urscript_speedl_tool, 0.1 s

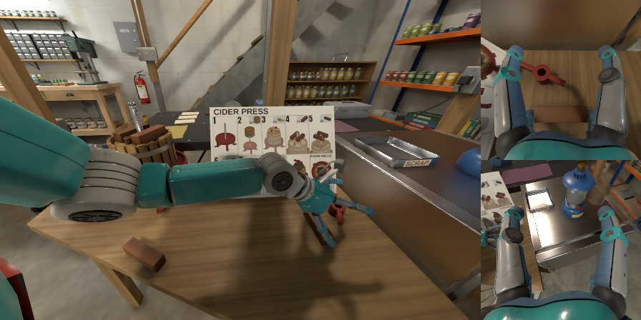R 529 -8 52, 18 57 80, 60 58 -55, 126, tips 0 -72 123, 73 0 123, 0 89 114, -89 0 114. L 240 309 288, 80 59 10, 50 -56 -66, 126, tips 0 73 123, 73 0 123, 0 -82 118, -82 0 118. Base. Head 33 30. Camera 1098, 0 50 87, 100 0 0

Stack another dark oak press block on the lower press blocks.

speedl(in_tool([0.000, 0.000, 0.000, 0.00, 0.00, 0.00]), a=5) # right
rq_move(0) # right
set_thumb([0.000, 0.000, 0.000]) # right
set_index([0.000, 0.000, 0.000]) # right
set_middle([0.000, 0.000, 0.000]) # right
set_ring([0.000, 0.000, 0.000]) # right
speedl(in_tool([0.000, 0.000, 0.000, 0.00, 0.00, 0.00]), a=5) # left
rq_move(6) # left
set_thumb([0.000, 0.000, 0.000]) # left
set_index([0.000, 0.000, 0.000]) # left
set_middle([0.000, 0.038, 0.008]) # left
set_ring([0.036, 0.000, 0.007]) # left
set_base([0.000, 0.000, 0.00])
set_head([0.00, 0.00])
